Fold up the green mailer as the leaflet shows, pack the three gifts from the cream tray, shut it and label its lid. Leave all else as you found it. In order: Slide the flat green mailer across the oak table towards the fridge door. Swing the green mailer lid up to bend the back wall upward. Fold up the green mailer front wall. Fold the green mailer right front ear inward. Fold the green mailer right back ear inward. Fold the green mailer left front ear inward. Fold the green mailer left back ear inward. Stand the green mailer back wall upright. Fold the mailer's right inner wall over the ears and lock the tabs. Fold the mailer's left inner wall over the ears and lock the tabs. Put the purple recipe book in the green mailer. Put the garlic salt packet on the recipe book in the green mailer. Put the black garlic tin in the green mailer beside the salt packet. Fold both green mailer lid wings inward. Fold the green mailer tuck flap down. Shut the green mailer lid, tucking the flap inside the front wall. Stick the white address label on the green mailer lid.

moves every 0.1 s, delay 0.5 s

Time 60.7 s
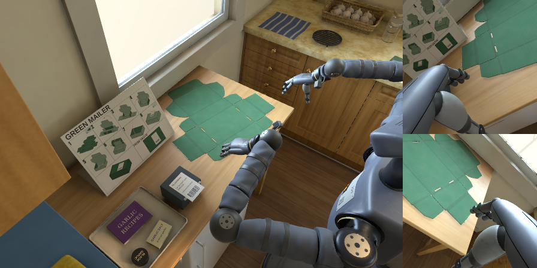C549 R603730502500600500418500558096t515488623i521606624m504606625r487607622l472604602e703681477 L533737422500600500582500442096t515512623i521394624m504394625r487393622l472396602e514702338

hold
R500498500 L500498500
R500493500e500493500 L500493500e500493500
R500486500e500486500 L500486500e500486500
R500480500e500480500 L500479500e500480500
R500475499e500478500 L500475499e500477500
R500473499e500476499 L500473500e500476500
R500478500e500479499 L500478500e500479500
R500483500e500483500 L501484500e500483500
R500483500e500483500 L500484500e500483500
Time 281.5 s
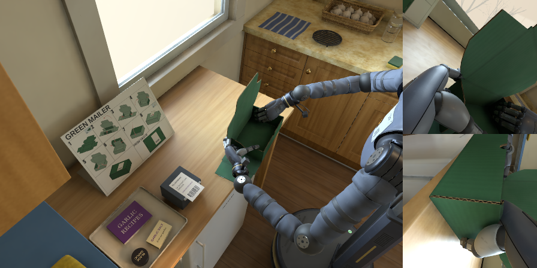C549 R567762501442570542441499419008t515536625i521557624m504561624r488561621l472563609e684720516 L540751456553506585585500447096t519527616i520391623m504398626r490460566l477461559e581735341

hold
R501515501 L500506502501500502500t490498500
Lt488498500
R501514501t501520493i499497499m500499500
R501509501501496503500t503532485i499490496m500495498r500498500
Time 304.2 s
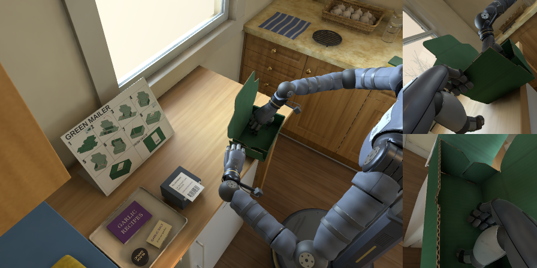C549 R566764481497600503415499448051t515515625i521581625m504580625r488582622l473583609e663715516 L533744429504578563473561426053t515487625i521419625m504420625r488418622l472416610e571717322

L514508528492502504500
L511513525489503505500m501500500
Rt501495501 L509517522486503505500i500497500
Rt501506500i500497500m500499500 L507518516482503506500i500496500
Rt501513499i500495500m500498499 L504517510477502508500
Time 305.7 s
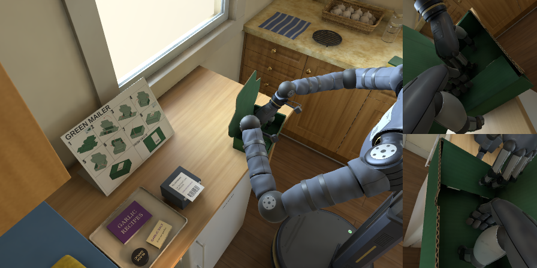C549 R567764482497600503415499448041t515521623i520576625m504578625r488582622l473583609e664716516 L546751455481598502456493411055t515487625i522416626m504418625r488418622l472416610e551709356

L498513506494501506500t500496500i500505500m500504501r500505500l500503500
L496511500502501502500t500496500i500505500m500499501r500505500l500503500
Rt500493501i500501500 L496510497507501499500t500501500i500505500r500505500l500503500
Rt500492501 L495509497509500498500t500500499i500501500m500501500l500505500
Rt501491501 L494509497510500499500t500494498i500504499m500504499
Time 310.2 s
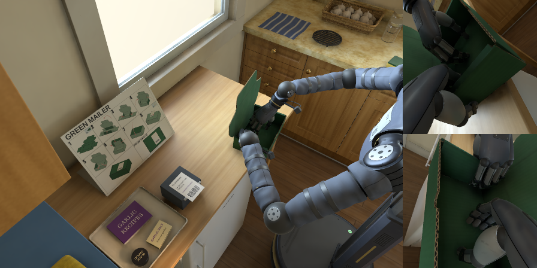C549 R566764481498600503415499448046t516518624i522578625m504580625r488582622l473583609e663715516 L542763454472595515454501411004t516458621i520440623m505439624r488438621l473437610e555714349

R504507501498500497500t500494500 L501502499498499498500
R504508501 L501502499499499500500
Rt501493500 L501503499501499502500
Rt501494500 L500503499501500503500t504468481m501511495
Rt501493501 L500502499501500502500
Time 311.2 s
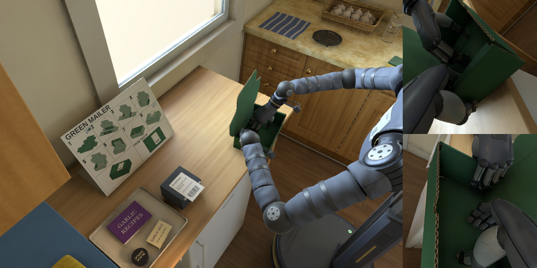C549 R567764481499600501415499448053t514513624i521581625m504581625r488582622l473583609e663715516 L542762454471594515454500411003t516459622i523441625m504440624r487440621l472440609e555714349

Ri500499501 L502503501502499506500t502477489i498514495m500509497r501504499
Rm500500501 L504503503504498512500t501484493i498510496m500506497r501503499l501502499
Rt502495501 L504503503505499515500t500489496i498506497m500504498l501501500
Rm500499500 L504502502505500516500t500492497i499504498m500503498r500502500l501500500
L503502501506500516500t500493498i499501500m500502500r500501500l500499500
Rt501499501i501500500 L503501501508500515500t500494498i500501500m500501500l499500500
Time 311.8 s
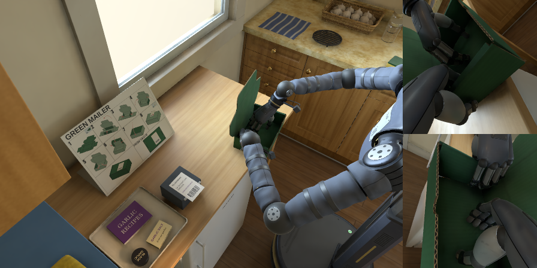C549 R567764481499600501415500448053t515513624i521581625m504581625r488582622l473583609e663715516 L542762454469594516455500411003t516459622i523441625m505440624r487440621l473440609e556714348

Rt501499500 L503499501508501514500t501495499l499500500
L502499501508501511500t501493498i500501500m500502499l499500500
Rt500500499 L501498502505501507500t501493498
L501499501502500503500
Rt500501500 Lt498493498
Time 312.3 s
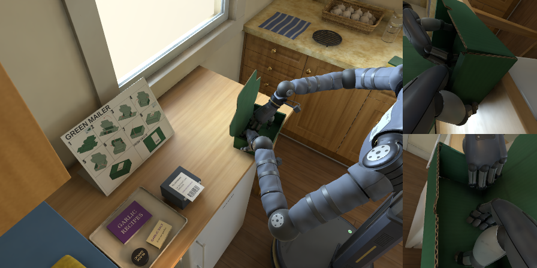C549 R567764481499600501415499448055t516510625i521580626m504581625r488582622l473583609e663715516 L543762454445580523456496410006t515462623i521441624m504441625r488441621l474440609e561719343

Ri500500499
Rt499502500 Lm500501500
L501501501
Rt499502500 L501503501501501502500t498492498
Rt499503500 L500505501
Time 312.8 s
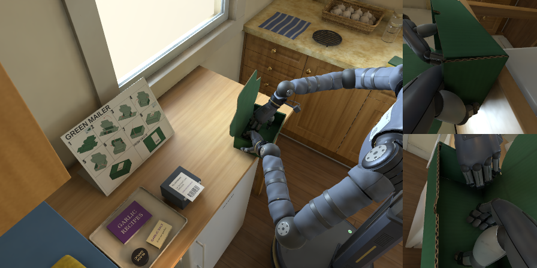C549 R567764481499600500415499448055t516510624i521581626m504581625r488582622l473583609e663715516 L543762454436571530456498410007t517463624i521441624m504441624r488441621l472440609e564722340

Ri500499501m500500501 L500507500501501502500i500501500m500502499
L500510500502501503500t499491497
Rt499503501m501500501 L499512499i500503499m500501500
L499516498501501504500t500492497m500501500
Rt499503500 L498519498502501505500
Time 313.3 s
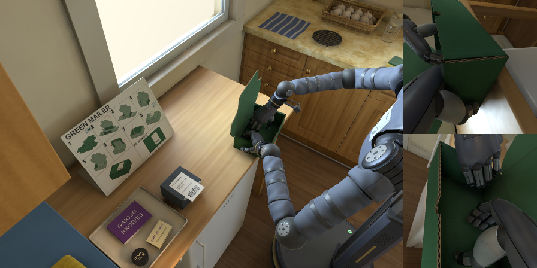C549 R567764481499600501415500448055t515511624i521581625m504581625r488582622l473583609e663715516 L543762454435570530456498410007t516463624i521442624m504442625r488441621l472440609e565722340

Rt500503500 L498521497502501505500
L497524496502501506500i500501500
L497526496
Rm500499500
hold
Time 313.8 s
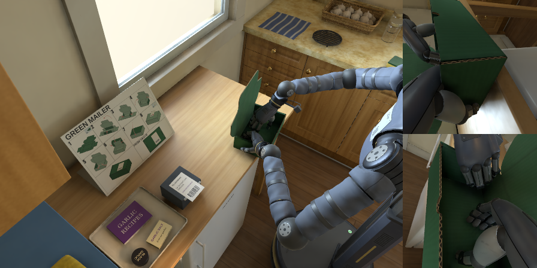C549 R568764481499600501415500448053t515512625i521581626m504581626r488582622l473583609e663715516 L543762455435569531456499410006t515464624i521443624m504442625r488441621l472440609e565723340

hold
R499508502
R500506503 L496521497503501507500t504484495i500504499m500503499
R501501504i500499499m500499499 L497515498502501505500t505473489i500510496m500506498r500502499l500501500
R502494506 L499508499502501503500t506469485i499513494m500507496r500503499
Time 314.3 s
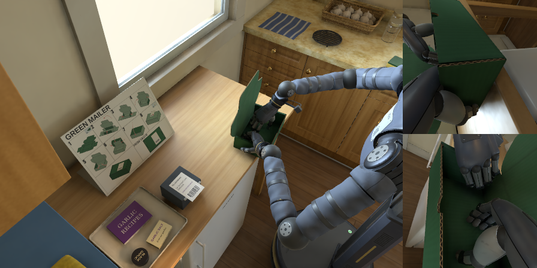C549 R568764481499600501415499448053t515513625i521581626m504581626r488582622l473583609e663715516 L544762455435570531456499410006t513465624i521444624m504443624r488441621l472440609e565722340

R503487508t500501499 L500502501502500502500t506469485i499514494m500508496
R503484506499501500500t500499499 L499499502502501502500l500501500
R502491504499503500500t500498500i500501501m500500501 L497498503502502502500l500501500
R500497502500504500500 L494499504502504502500
R498501501500505500500 L493500506502505502500l500501500
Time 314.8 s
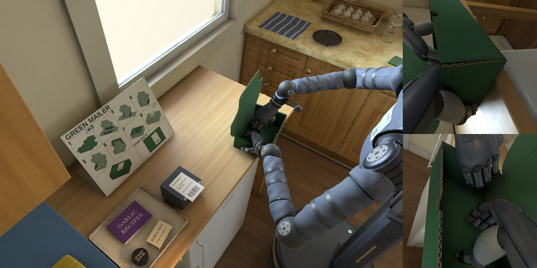C549 R569763482500600501415500448050t515515625i521580625m504580625r488582622l473583609e664715517 L544763455437572529456498410004t512462623i521444624m504443625r488442621l472441609e564722341

R497501501500505500500 L492500506501506501500
R497501502500505500500 L492501506500506500500
R498500502500505500500 L491500506501505501500
R498501501500505500500 L493500506501504501500
L495501504501503500500
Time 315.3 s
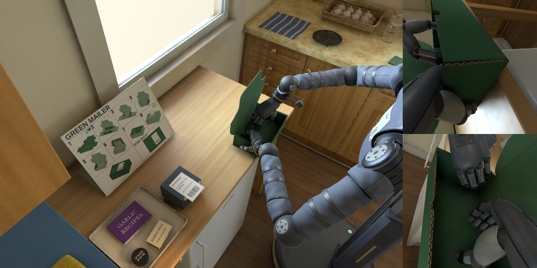C549 R569759484500600500412500453052t515513624i521581626m504580626r488582622l473583609e666714518 L542762457438571533452499412004t513462623i521444624m504443624r488442621l472441609e562720341

R499500500500501500500
hold
hold
hold
B504500500
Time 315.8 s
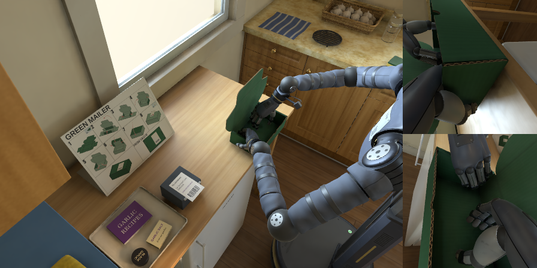C549 R568759485500600500408500460052t515513625i521581626m504580626r488582622l473583609e666714517 L539762460440571538445499417004t513462623i521444624m504443624r488442621l472442609e557715344

B515500500
B531500500
R497503503 B544500500
L495503504 B548500501
B543500501
B530500501
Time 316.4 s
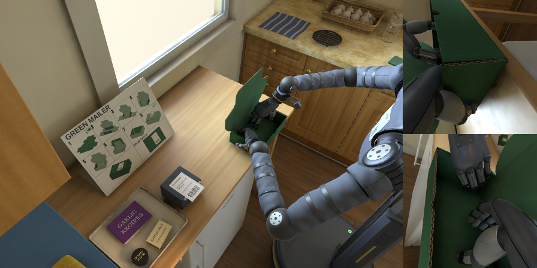C549 R567758485500600500408500460052t515513625i521581626m504580626r488582622l473583609e664714519 L538762460441571539445499417004t513462623i521444624m504443624r488442621l472442609e555715345

hold
hold
hold
hold
hold
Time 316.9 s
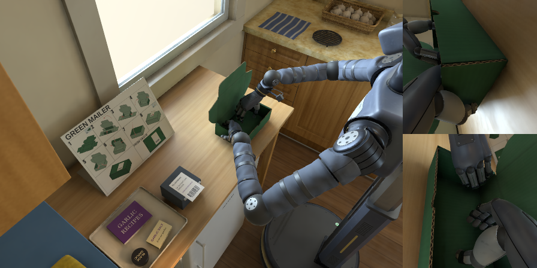C549 R548760499500600500408500460052t515513625i521581626m504580626r488582622l473583609e646714532 L519762474441571538445499417004t513462623i521444624m504443624r488442621l472442609e538715358

hold
hold
hold
hold
Lt505470486m501508497l500502500
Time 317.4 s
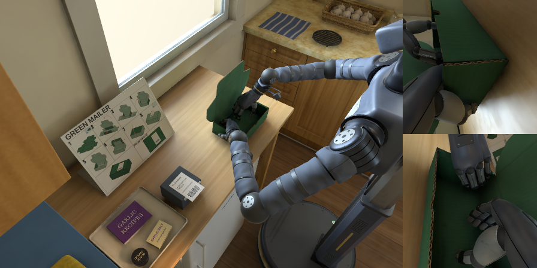C549 R549759499500600500408500460052t515513625i521581626m504580626r488582622l473583609e646714532 L519762473440570539445499417004t513462623i521444624m504443624r488442621l472442609e538715358

Rt500499500m500501500l500501500 L499500500500500500500t504472487
R500487500t500496500i500503500m500504500r500503500l500504500 Lt502486495i500507498m500504499r500501500l500501500
R502466501500501500500 L500499500t500501500i500499500m499500500r500499500l500499500
R505452504498504500500 L501498500t500502500i500498500m499498500r500498500l500498500
R510450509495508500500 Lt500502500i500497500m500497500r500497500l500498500
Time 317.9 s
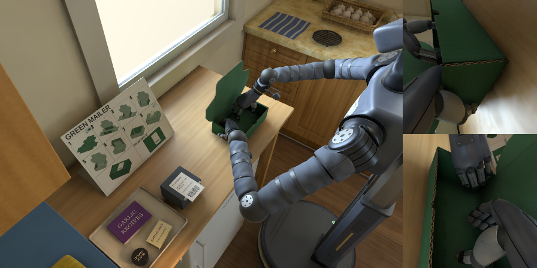C549 R548759499500600500408500460052t515513625i521581626m504580626r488582622l473583609e646714532 L519762474441571539445499417004t513462623i521444624m504443624r488442621l472442609e538715358

R516458516490514499500 L500497500t500503500i500496500m500496500r500496500l500495500
R522469523486520499500 L500496500t501509500i500491500m500491500r500491500l500489500
R526478526483524500500 L501484500496501494500t502517500i500483500m500484500r500485501l498483500
R527481527483524500500 L502467500491502485500t502524501i500476501m500479501r500480501l499479501
R527482527483524500500 L502456498487502479500t501527501i500472501m500475501r500475501l500478499
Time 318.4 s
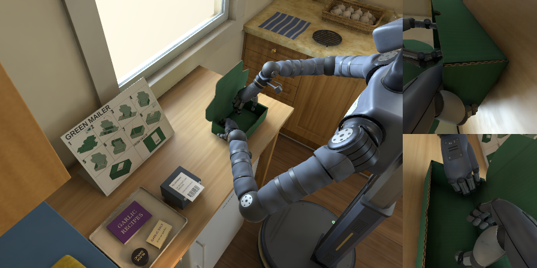C549 R549744500500600498407499464059t515510625i521584626m504584626r487584622l473587609e647709536 L519761474441571538445499417008t512465624i521442624m503441625r488440621l472441609e537715358

R525482526483524500500 L504456493484502477500t501528500i500475501m500476501r500476501l500479496
R522483526484525501500 L502459485484499476500t501525497i500477497m500475498r500477499l501483493
R518484525486525503500 L499463477486494476500t501517497i500486497m500482498r500485498l501489495
R513484523488526505500 L492472468490486481500r500489498l501493496
R507484522491527506500 L484483461495478488500
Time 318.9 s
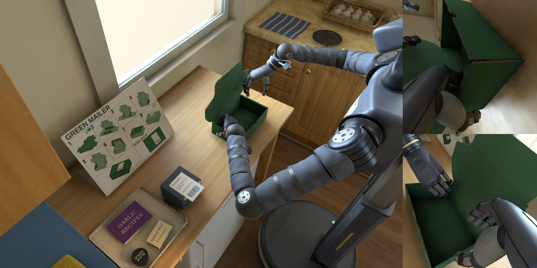C549 R562729512494596472400495503059t515509625i521584626m504584626r487584622l473587609e667705541 L520752474452581533443500418048t514484624i521420625m504421626r487421622l471419611e530705361

R501485520492527507500 L478491457498473493500l500496497
R498486519493527508500 L475495456500472495500
R496487520494528508500 L470497455500472496500l499495497
R495488520495528509500 L464497453500472496500
R495488519495528509500e491517493 L459497453500475497500
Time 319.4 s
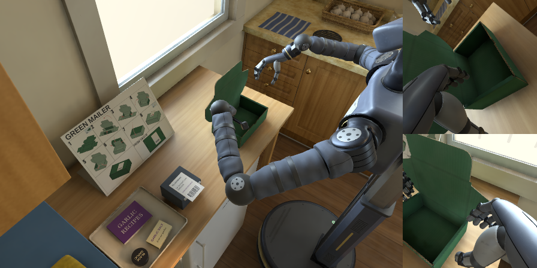C549 R570720525471585456413496549059t515509625i521584626m504584626r487584622l473587609e685701541 L519735461485598509455501411096t515514622i521393623m503392624r487393621l473400604e526693356

R494487519495528509500 L455498454500479498500l499496498
R494487518495528508500 L453499455500482498500
R493488518495528508500 L451499457500484498500l499496498
R493487518495528509500 L451499458500485498500l499497498
R493488518495528509500 L451499458500485498500
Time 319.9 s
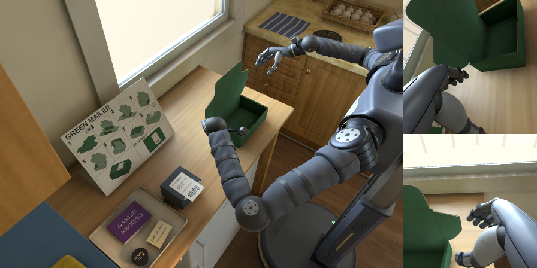C549 R568712536439574470449493586059t515509625i521584626m504584626r487585622l473587609e686706538 L504732437490600503505503400096t515515622i521392623m503391624r487391621l473399604e533686334

R494491513496521506500 L452500458500485498500
R496496505498510502500 L451499457500485499500e498496501
R499499501 L452499458500485499500e495496505
L452498458500485499500e493501510
L452499459500486499500e490505516
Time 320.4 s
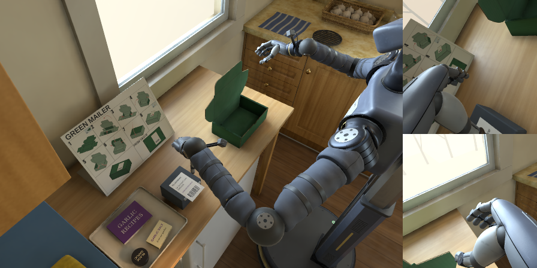C549 R564705547420560501499497600059t515509625i521584626m504584626r487585622l473587609e670718532 L478731413494600501536503407096t515515622i521392623m503391624r487391621l472395602e537681327

L452500458500486499500e487505521
L454499462500486499500e485503526
L460499467499488499500e484499530
L466499471499490499500
L478499481499493500500
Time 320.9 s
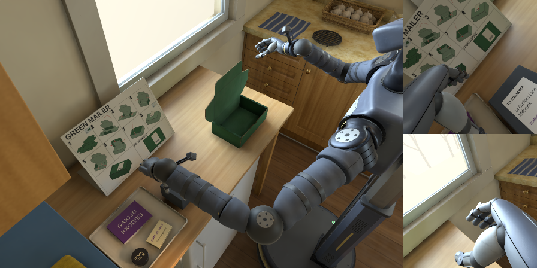C549 R563703550419558510513500599059t515509625i521584626m504584626r487585622l473587609e666719531 L452731390498600501560502420096t515515622i521392623m503391624r487391621l473396602e534681331

L491500493
L498500499
hold
hold
hold
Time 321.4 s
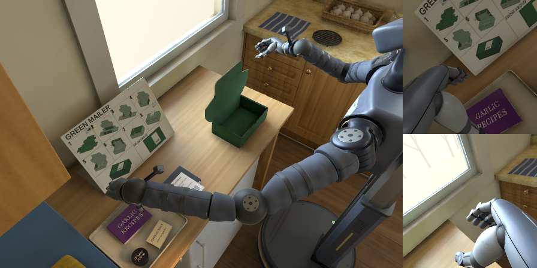C549 R563703550419558510513500599059t515509625i521584626m504584626r487585622l473587609e666719531 L431731371501600501576500436096t515515622i521392623m503391624r487391621l473396602e526681347

hold
L501499500
hold
L501499500
hold
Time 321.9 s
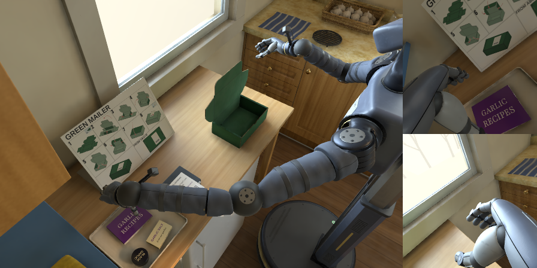C549 R563703550419558510513500599059t515509625i521584626m504584626r487585622l473587609e666719531 L430731371500600500577500436096t515515622i521392623m503391624r487391621l473396602e526681347

hold
R500501500 L500501500
R500505500e501504502 L500506500e500506501
R500513500e501512502 L500514500e500514501
R500521500e502520500 L500521500e500520501
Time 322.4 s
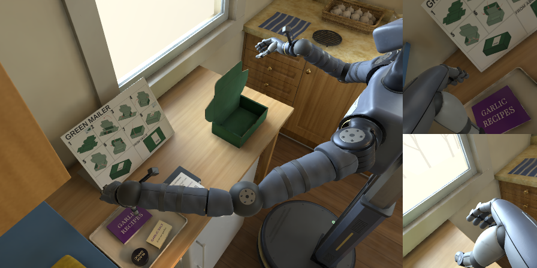C549 R563703550419558510513500599059t515509625i521584626m504584626r487585622l473587609e666719531 L430730371500600500577500436096t515515622i521392623m503391624r487391621l473396602e526681347

R500526500e503523498 L500526500e500522501
R500524500e502522499 L500524500e500521501
R500521500e501521500 L500521500e500521500
R500519500e500520501 L500518500e500520500
R501520500e500521500 L501520500e500521500
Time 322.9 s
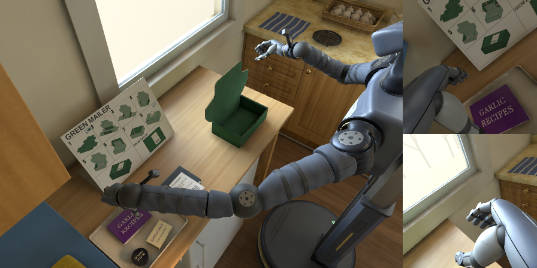C549 R563708550419558510513500599059t515509625i521584626m504584626r487585622l473587609e666724531 L430736371500600500577500436096t515515622i521392623m503391624r487391621l473396602e526686347

R501519500e500520500 L500519501e500520500
R500515500e498518502 L500515500e500517499
Re497511502 Le500510499
hold
hold
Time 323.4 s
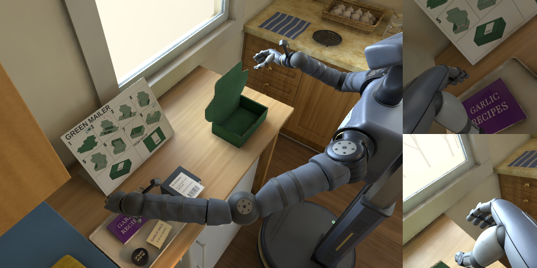C549 R563720550419558510513500599059t515509625i521584626m504584626r487585622l473587609e667735531 L430748371500600500577500436096t515515622i521392623m503391624r487391621l473396602e526697347

L501500500
hold
L500502500t500499500m501501500r500501500l499498499
L499511499
L498520498
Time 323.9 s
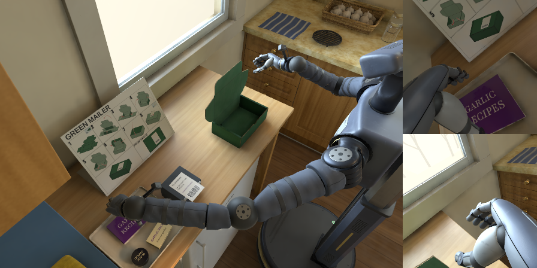C549 R563724550419558510513500599059t515509625i521584626m504584626r487585622l473587609e666740531 L430752371500600500577500436096t515515622i521392623m503391624r487391621l473396602e526702347

L498522499
L499519500
L500516500
L501514500
L501508500
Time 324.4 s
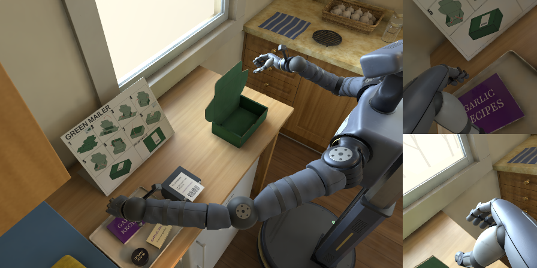C549 R563724550419558510513500599059t515509625i521584626m504584626r487585622l473587609e666740531 L430756370500600500577500436096t515514622i521392623m504392624r487392621l472394601e525703349

L500503500
hold
L500500500500500499500m499500500
hold
hold
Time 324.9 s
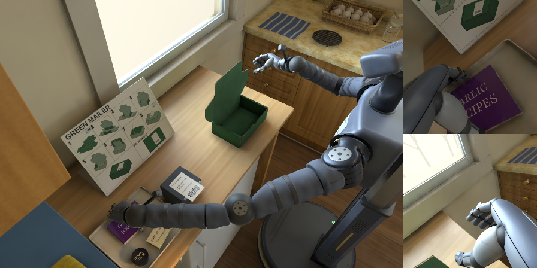C549 R563724550419558510513500599059t515509625i521584626m504584626r487585622l473587609e666740531 L430764370500600500577500436096t515514622i521392623m504392624r487392621l472394601e525706352

hold
hold
L500501499
hold
L500501499m500500501
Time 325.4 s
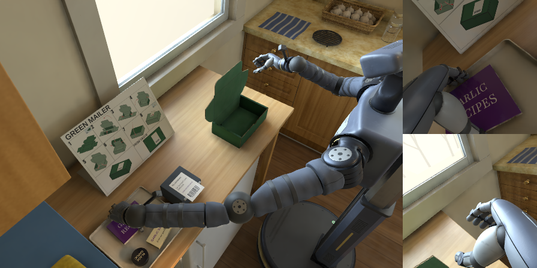C549 R563724550419558510513500599059t515509625i521584626m504584626r487585622l473587609e666740531 L430764370500600500577500436096t515514622i521392623m504392624r487392621l472394601e525706353

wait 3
Lt500496502i500504502m500506501r500504501l500505503
hold
Li500504502
Lt500501499i500503501r500505500l500504502
Li500501500m500505500l500504502
Li500499500m500505500r500505500
Lt500502499m500505500r500505500
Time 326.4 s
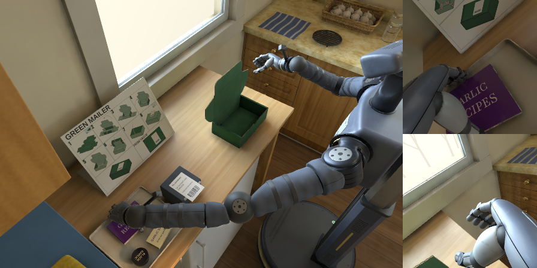C549 R563724550419558510513500599059t515509625i521584626m504584626r487585622l473587609e666740531 L430764370500600500577500436096t515512623i521394624m504393625r487394621l472396603e525706353

Lm500506500r500505500l500502501
Lr500499500
Lt499500500m500506501r500499500l500502501
Lt499500500m500507501l501504501
Ll501504502
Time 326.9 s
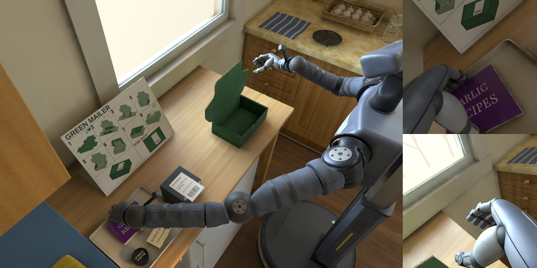C549 R563724550419558510513500599059t515509625i521584626m504584626r487585622l473587609e666740531 L430764370500600501577500436096t516514622i521398625m504397625r487400622l472402606e525706353

hold
Lt500495502i500502501m500501501r500501500l500497499
Lt500487504i500506502m500503501r500502500
Lt500479504i500509502m500505500r500503500
Lt500480503i500509502m500507500r500503501
Lt500478504i500512501m500513499r500504501l500502501
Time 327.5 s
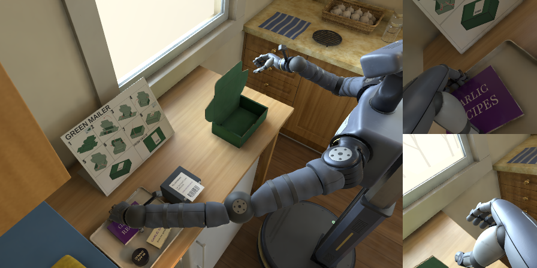C549 R563724550419558510513500599059t515509625i521584626m504584626r487585622l473587609e666740531 L430764370500600501577500436096t515516621i521397625m504402625r487401621l473407608e525706353

Lt500477505i500512501m500514500r500505501l500504502
Lr500504501
Lm500512500
L501498500
L500490500
L499476499
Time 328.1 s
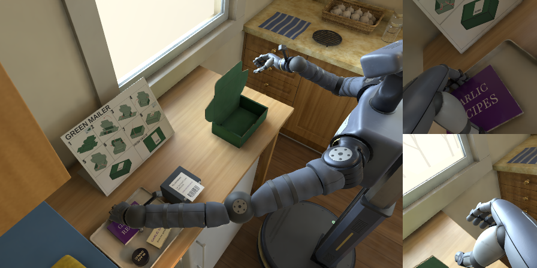C549 R563724550419558510513500599059t515509625i521584626m504584626r487585622l473587609e666740531 L430764370500600500577500436095t515512623i521402626m504402625r487402622l473405607e524706353

L500460500i500509501r500501500
L506452505
L515454513
L525465522e515491465
L535481531500499500500e517493464
